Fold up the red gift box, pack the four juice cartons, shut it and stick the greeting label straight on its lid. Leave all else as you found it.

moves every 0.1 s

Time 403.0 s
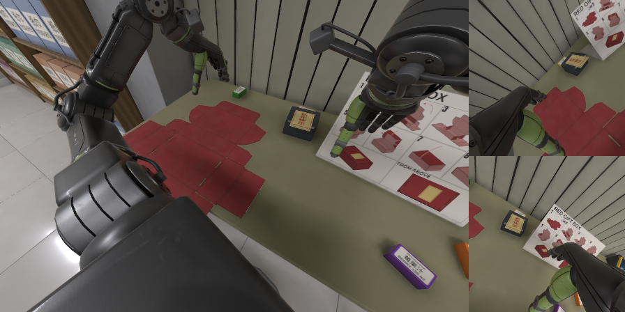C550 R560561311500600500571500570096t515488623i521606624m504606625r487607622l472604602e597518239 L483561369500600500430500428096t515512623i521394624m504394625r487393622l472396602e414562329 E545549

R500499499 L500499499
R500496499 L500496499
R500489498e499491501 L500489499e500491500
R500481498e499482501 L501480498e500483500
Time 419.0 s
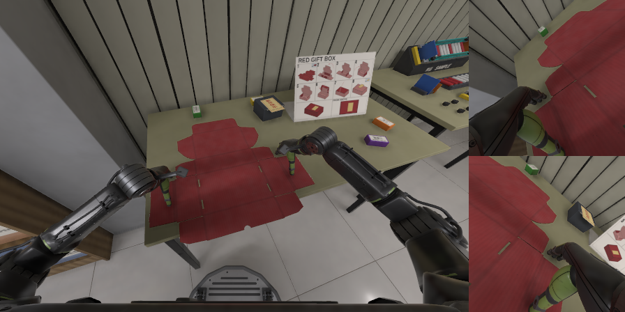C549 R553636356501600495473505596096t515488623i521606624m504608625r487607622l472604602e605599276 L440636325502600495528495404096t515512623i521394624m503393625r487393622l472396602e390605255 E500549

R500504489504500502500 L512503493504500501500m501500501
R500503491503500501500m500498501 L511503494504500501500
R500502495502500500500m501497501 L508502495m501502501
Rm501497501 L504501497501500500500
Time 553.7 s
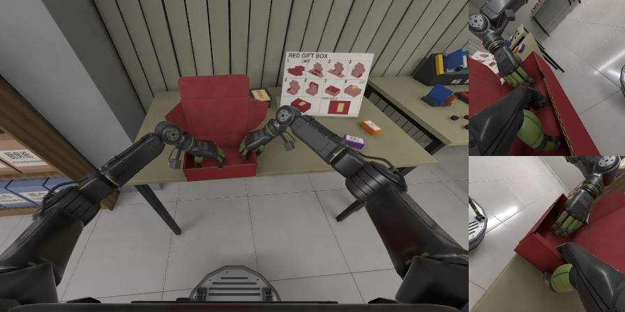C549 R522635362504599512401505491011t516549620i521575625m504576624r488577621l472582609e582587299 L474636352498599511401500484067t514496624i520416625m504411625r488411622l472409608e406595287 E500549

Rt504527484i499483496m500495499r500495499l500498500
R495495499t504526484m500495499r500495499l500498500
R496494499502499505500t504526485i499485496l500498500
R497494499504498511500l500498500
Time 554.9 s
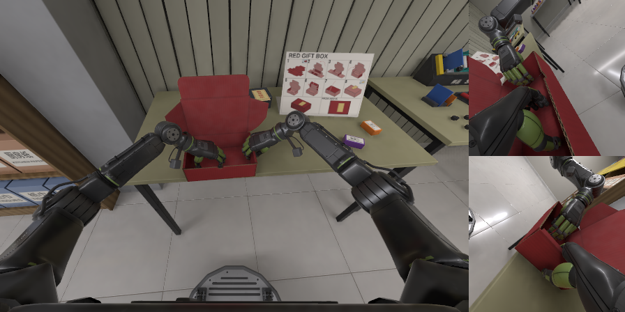C549 R523635363488598518401490488003t517552622i521570625m504571624r487571622l472575609e587592295 L474636352498599511401500484067t514496624i520416625m504411625r488411622l472409608e406595287 E500549

R498498499505499506500t502523487i499489497m500499499
R499501498510499507500t502519491i499492498m500501500r500500499l501499500
R499504497512498507500t500516492i500494498r500501500l501501500
R500508496513498507500t498514493i500496499m500502500
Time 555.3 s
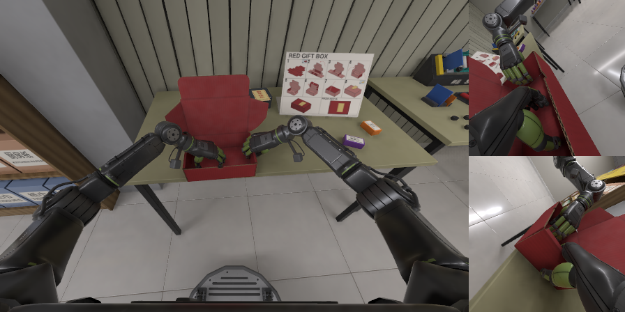C549 R523635364484594530402488487005t520550623i521570624m504572624r487572621l473574609e590594292 L474636352498599511401500484067t514496624i520416625m504411625r488411622l472409608e406595287 E500549

R501512495513498506500t496513494i500497500r500499500l499500500
R502516494514497505500t496512495i500497500l500499500
R502518494511496504500t496512495i500497500m500501501
Rt494512495
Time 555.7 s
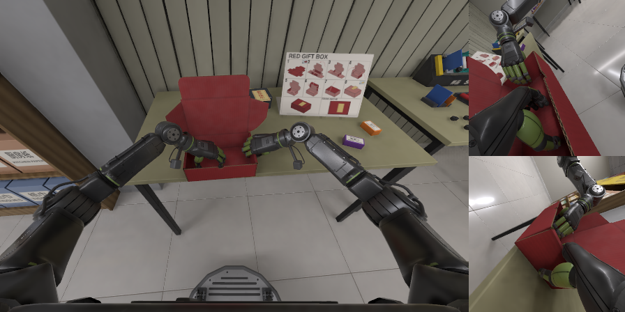C549 R523635365482590540402486487008t523549623i521571625m504574625r487571621l473573609e593597289 L475636352498599511401500484067t514495624i520416625m504411625r488411622l472409608e407595288 E500549

R502520493t494512495m500501500
R502521494i500498500
Rt494511496l500501500
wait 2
R503519494503495501500
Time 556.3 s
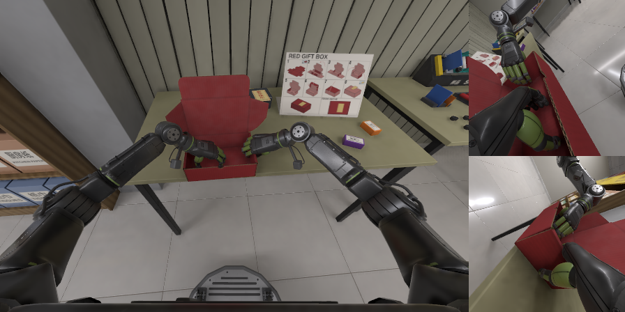C549 R523635365482590540402486487009t523548624i520571625m504574624r487571621l473574609e593597289 L475636352498599511401500484067t514495624i520416625m504411625r488411622l472409608e407595288 E500549

R502518494500496500500
R502515495496496498500 L500509498
R501512496494496497500 L499508499499499501500
R501510498494497497500 L495503502499497501500
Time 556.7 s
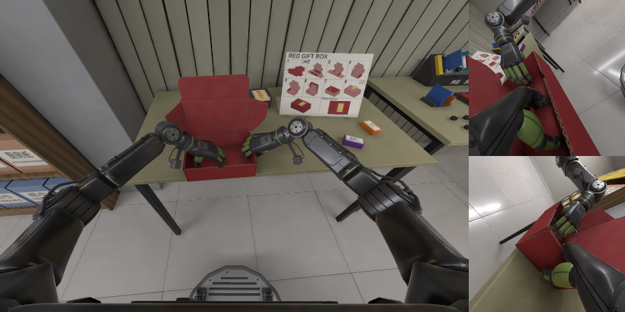C549 R523635364486594531401489487008t518550623i520571625m504574624r487571621l473574609e590595292 L474636352498599511401500483067t514495625i520416625m504411625r488411622l472409608e407595288 E500549

R500508499495498498500 L492499505500495501500
R500507499498499499500 L491496512502495501500
R501507499500499500500t501508496l500499500 L492495517505498501500t500501500i500499500
R501507498i500497499 L495496521508501501500
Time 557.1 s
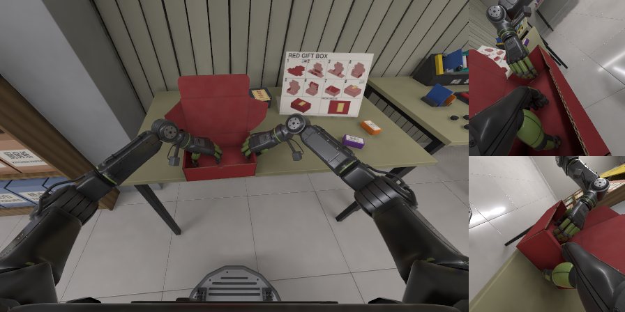C549 R523635363488596526401491487006t516551623i520572625m504574624r487572621l473574609e588593293 L471635356497599514402500478069t515495625i521411625m504411625r488411622l472409608e406594287 E500549

Rt502507497 L496498522509502501500
L497499518508502501500
L498500512506502501500
L499500506
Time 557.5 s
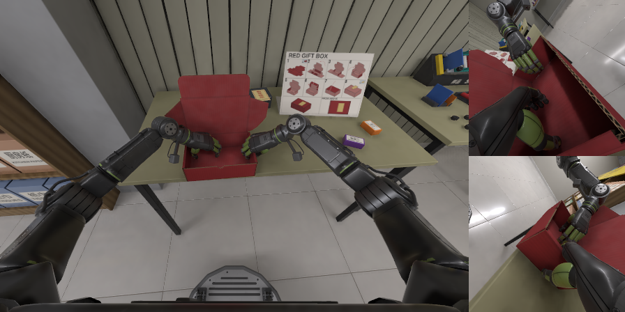C549 R522635363487596526401491486007t517551623i520571625m504574624r487572621l473573609e589593293 L469635365496597525402500481069t515495625i521411625m504411625r488411622l472409608e408594289 E500549

hold
hold
Rt503507497
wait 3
L499499498
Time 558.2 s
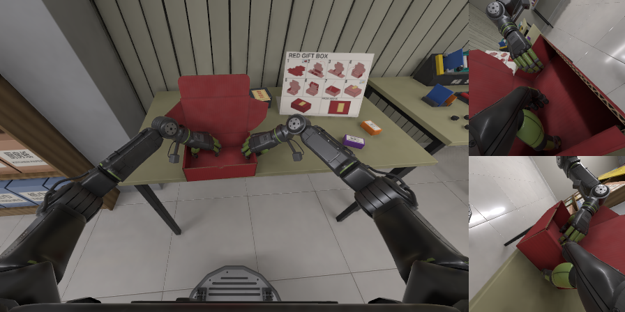C549 R522635363487596527401491486007t517551622i520571624m504574624r487572621l473573609e589593293 L469635365495597525402500482069t515495625i521411625m504411625r488411622l472409608e408594289 E500549

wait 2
Rt504507497
hold
B501497501
B505488505
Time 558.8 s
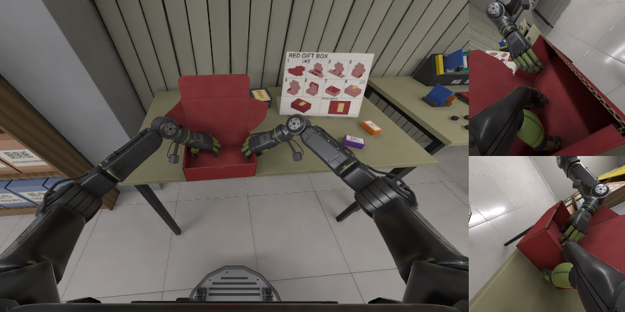C549 R523635363487596527401491486007t518551622i520572625m504574624r487572621l473573609e589594293 L469635365496597525402500482069t515495625i521411625m504411625r488411622l472409608e408594289 E500549

B512475511
B518462517
B522453520
Ri500495500r500497499 B525449521
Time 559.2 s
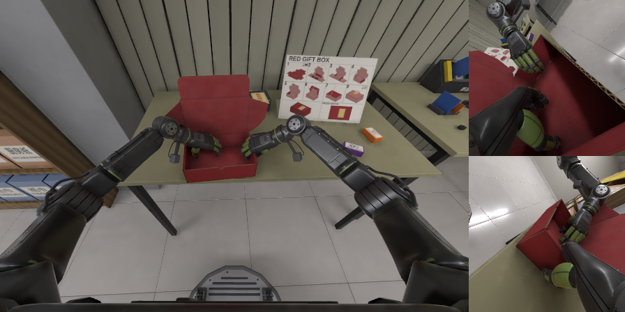C549 R523635363487595527401491486006t518552622i521572625m504574624r487573622l473574609e590594293 L470635365496597525402500482070t515496625i521411625m504411625r488411622l472409608e409594290 E500549

B524450521
Lt501500500 B522454520
B518463517
B512475511
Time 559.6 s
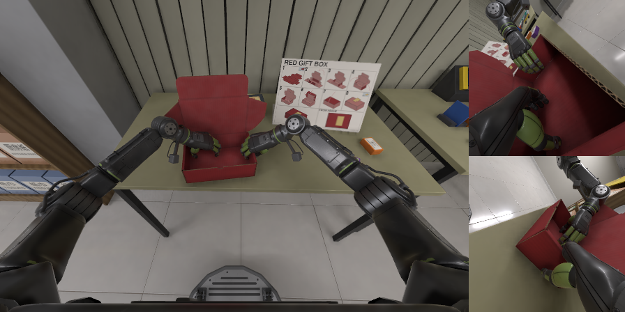C549 R521635363487595527402490486006t518552622i521572625m504574624r487572621l473574609e587594293 L468635365495597525402500482070t515496625i521411625m504411625r488411622l472409608e406594289 E500549

B505489505
Lt500500499
hold
hold
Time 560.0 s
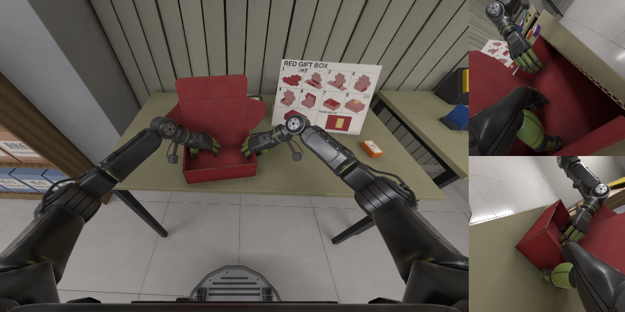C549 R522635363487596527401491486007t518551623i521571625m504574624r487572621l473574609e589593293 L468635365495597525402500481070t515495624i521411625m504411625r488411622l472409608e407594289 E500549

hold
Rt504508497i499498499r500498500 Lt500500501
hold
Ri500496499
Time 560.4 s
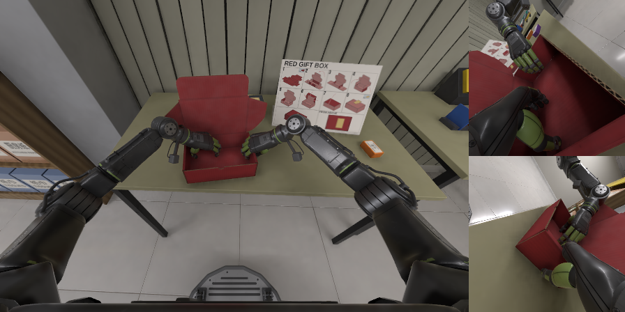C549 R522635363487595527401490486006t518551622i520572625m504574624r487572621l473574609e588594293 L469635365495597525402500482070t515496625i521411625m504411625r488411622l472409608e408594289 E500549

hold
hold
R500498499500500500500t502504499i500498500r500498500 L500501499
R500496499t500501500i499500500r500499500 L500504499
R500495500t500499500i500502500m500502500r500502500l500502500 L500506499
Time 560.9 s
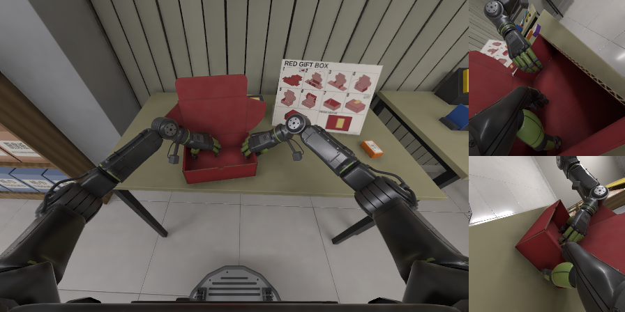C549 R522635363487596527401491486008t518550623i520572625m504574624r487572622l473574609e589593292 L469636365496597525402500482070t515496625i521411625m504411625r488411622l472409608e408594288 E500549

R501492499t500497500i500504500m500504500r500504500l500504500 L500507499
R501487497t499489500i500509500m500508500r500507500l500508500 L500508499
R501482496t498465501i500520501m500520501r500516500l500518499 L500509499
R501476495t498460501i500522500m500522501r500518500l500519497
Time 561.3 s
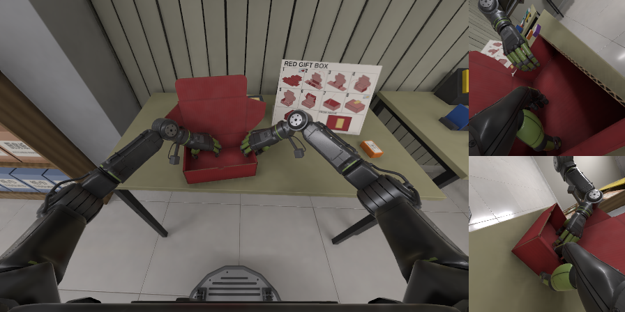C549 R522630362487595527401490486031t517537624i520582625m504584625r487581622l473584609e590592294 L469636365496596526402501482070t515497625i521412625m504411625r488411622l472409608e408595289 E500549

R500471495499500499500t498468500i501513500m500513500l500510498
R498467498497500497500i501501500m500501500r500503500l500499500
R497466503495501497500t499493500i500494500m500494500r500497500
R507473508493506502500i500494500m500492500 Lt501498499
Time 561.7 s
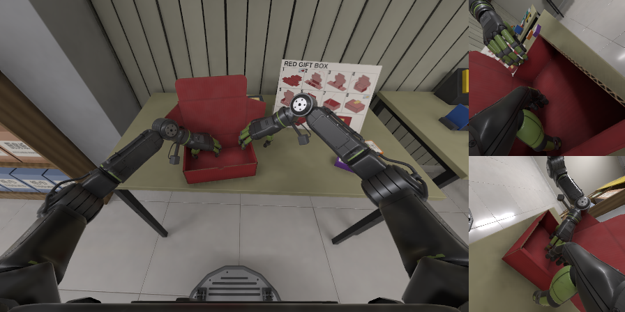C549 R522616362490597523401493487073t515506624i521593626m504595625r487592622l473592608e590585297 L469636366496596526402501482071t515497625i521412625m504411625r488411622l472409608e408595289 E500549

R521483513493512508500l500499501 Lt501497499i501498500
R533491517494517514500l500498501 Li501498501
R539496517495519518500l500499501 Lt501497500i501498501
R542498517495520519500l500501500e521509481
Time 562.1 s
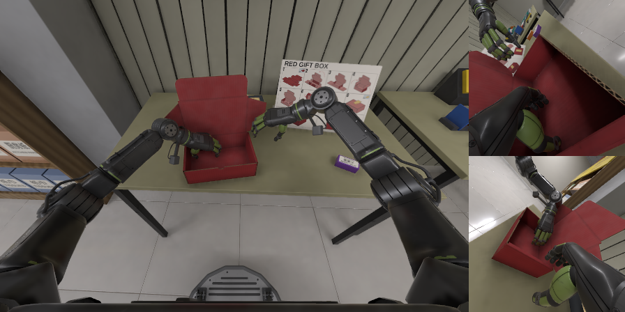C549 R534611368476595518404474511070t515504625i521589625m504589625r487590622l473590609e596586293 L469636366497596526402502482069t515495624i521412626m504411625r488411622l472409608e408595289 E500549

R540498518495520518500 Lt501498501
R532498522496517515500 Li501497500
R522499526497513511500
R505499533498507506500 L499509499i501496500
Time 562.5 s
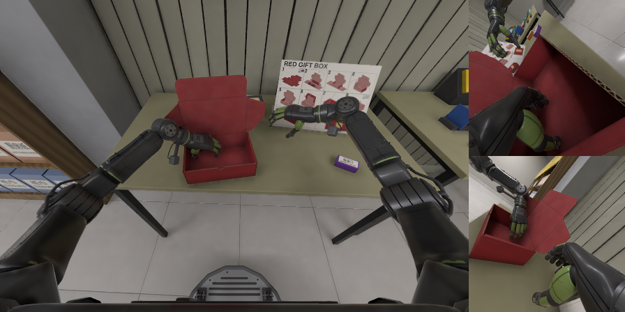C549 R547610378459589520419454537070t515504625i521589625m504589625r487590622l473592608e598589290 L469636366497596526402502482069t515496624i521412626m504411625r488411622l472409608e408595289 E500549

R492499536
R480499525
R474499511
R475499497 Li501495499
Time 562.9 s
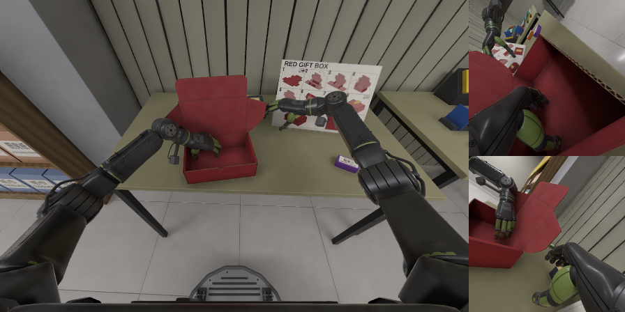C549 R541610389458588520420453539070t515504625i521589625m504589625r487590622l473592608e587584299 L469636365497597526402502482069t515495624i521412626m504411625r488411622l472409608e408595289 E500549

R478499486 Lt501499500
R486500477500501500500
R491500470500503500500e527515476
R489500467500506500500 Lt500499501
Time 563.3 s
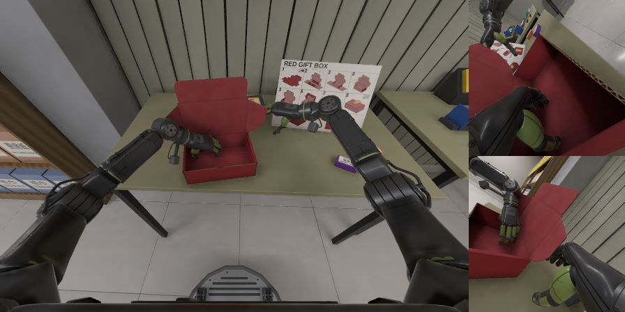C549 R535610380458588521422453541070t515504625i521588626m504589625r487590622l473592608e593590292 L469636365496597526402501482069t515496624i521412625m504411625r488411622l472409608e408595289 E500549

R485500467500508500500i501502500
R480499471500510500500 Li501494500
R479499475500509499500
R488499472
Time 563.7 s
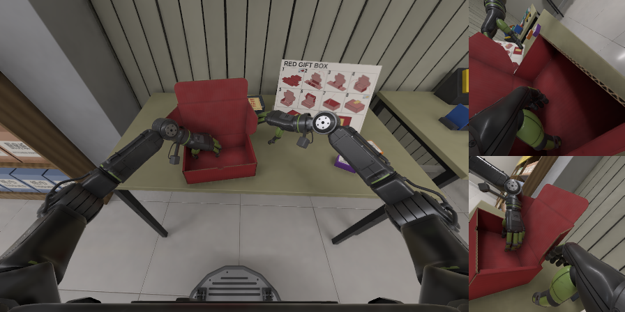C549 R528610368462588527428453551070t515504625i520588626m504589625r487590622l473592608e603594283 L469636366496597526402501481070t515495625i521410625m504411625r488411622l472409608e408595289 E500549

R499499467498499497500i502502499 Li500496500
R503498463495494492500 Li500497500
R503498462493489488500
R501498468493489488500 Lt501500499i501498500
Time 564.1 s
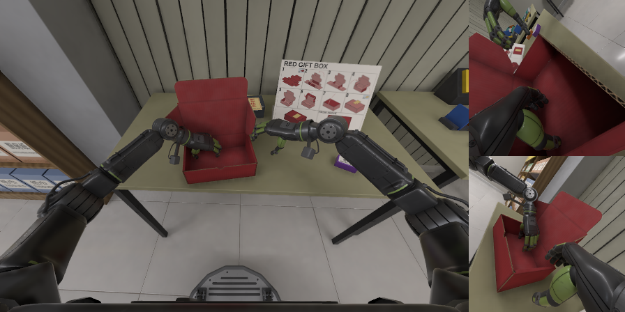C549 R528610352470593519420464548070t515504625i522590625m504589625r487589622l473592608e610591278 L469636366496596526402501482070t515495625i521409625m504411625r488411622l472409608e408595289 E500549

R500498478494492491500i499499500
R500498489496496495500i499499501
R500500497 Li501499500
R500500500
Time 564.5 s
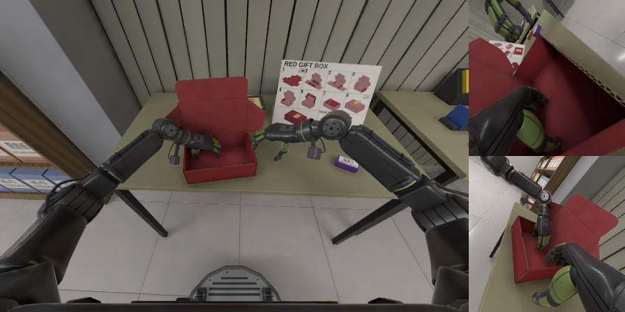C549 R529610346477597512414474544070t515504625i521590625m504589625r487589622l473592608e611588279 L469636366496596526402501482070t515496624i521409625m504411625r488411622l472409608e408595289 E500549

hold
R502499500t500493500i500507500m500508501r500508500l499506498 L499507499i501499500
R512500502500500498500t500484498i500514499m500518500r501517500l500509496 L498501498t502499501i501500501
R524500504500500497500m500516500l500508496 L499491497
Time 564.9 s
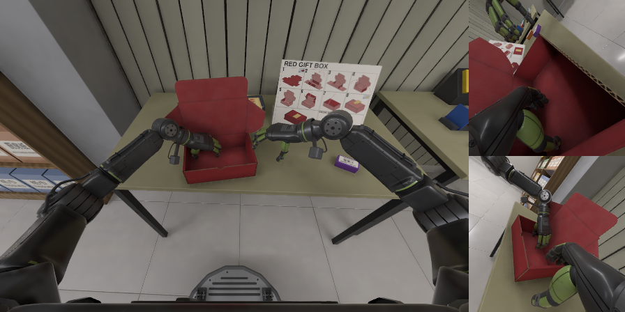C549 R531610346478597512414475544084t515497625i521597626m504597626r487598622l472596607e612587278 L469636365496597526402501482070t515495624i521409625m504411625r488411622l472409608e408595289 E500549

R540500505501501496500l500508496 L500476495
R553500504502502494500i500504499l499506497 L501463490t499500500i499502500
R559500504502502493500 L502458478
R558500505501502493500e517485483 L501458468
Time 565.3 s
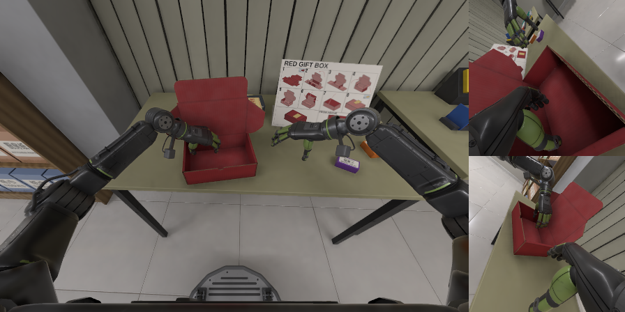C549 R553610348486598514413481545096t515488623i521605624m504606625r488606622l472604602e619583270 L469623360495597526402500482069t516495625i521411626m504411625r488411622l472409608e403590288 E500549

R558501505501503493500e515485485 L493462464498500498500
R558501505501503493500e512488486 L481468465494500496500t500501500
R557502505501502493500e509490489 L465475471490501493500
R558503505501502493500 L455481477487501491500
